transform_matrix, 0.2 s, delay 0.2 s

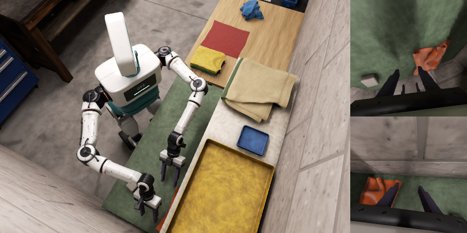R 678 -356 85, 39 -34 -86, -88 -41 -24, 67. L 606 -174 82, 45 -55 -70, 88 41 24, 65. Base. Camera 790 -263 1298, -35 27 -90, 62 78 -1
right matrix: 0.273 -0.880 0.388 0.678 -0.848 -0.410 -0.335 -0.356 0.454 -0.238 -0.859 0.085; gripper: 0.067
left matrix: -0.156 0.877 0.454 0.606 0.724 0.415 -0.551 -0.174 -0.672 0.243 -0.700 0.082; gripper: 0.065
base: 0.000 0.000 0.000

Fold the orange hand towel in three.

right matrix: 0.273 -0.880 0.388 0.678 -0.848 -0.410 -0.335 -0.356 0.454 -0.237 -0.859 0.084
left matrix: -0.157 0.877 0.454 0.606 0.724 0.415 -0.551 -0.174 -0.671 0.242 -0.700 0.082
base: 0.011 0.000 0.000
